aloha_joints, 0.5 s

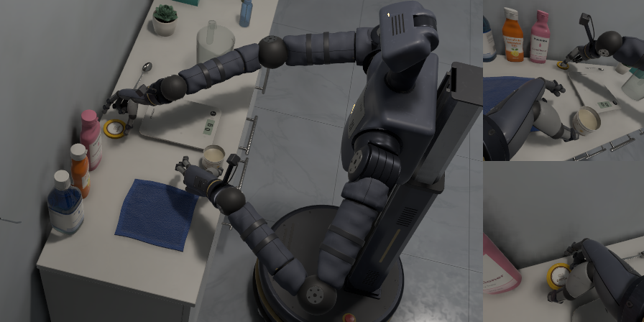R joints 73 -3 -78 41 30 -51 105, 781 47 40, 33 47 -82, 82 -57 0, 60, tips 15 -4 124, 16 97 125, 7 44 74, -10 40 66, -22 39 59. L joints 15 57 -25 119 71 -39 52, 495 159 76, 0 -79 -61, -100 0 0, 84, tips 15 3 124, 24 -97 126, 6 -96 125, -10 -41 66, -22 -39 60. Torso joints 618. Camera 344 1295 1632, 3 -61 -79, -97 -20 12
[0.267, 0.997, -0.439, 2.071, 1.237, -0.679, 0.902, 0.88, 0.015, 0.003, 0.124, 0.024, -0.097, 0.126, 0.006, -0.096, 0.125, -0.010, -0.041, 0.066, -0.022, -0.039, 0.060, 1.269, -0.048, -1.355, 0.711, 0.526, -0.889, 1.835, 0.62, 0.015, -0.004, 0.124, 0.016, 0.097, 0.125, 0.007, 0.044, 0.074, -0.010, 0.040, 0.066, -0.022, 0.039, 0.059, 0.618]

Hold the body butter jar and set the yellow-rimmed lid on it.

[0.226, 0.845, -0.525, 2.068, 0.993, -0.665, 0.979, 0.88, 0.015, 0.003, 0.124, 0.024, -0.097, 0.125, 0.006, -0.096, 0.125, -0.010, -0.041, 0.066, -0.021, -0.039, 0.060, 1.266, -0.072, -1.465, 0.637, 0.575, -0.808, 1.882, 0.62, 0.015, -0.004, 0.124, 0.016, 0.097, 0.125, 0.007, 0.044, 0.074, -0.010, 0.040, 0.066, -0.021, 0.039, 0.060, 0.618]
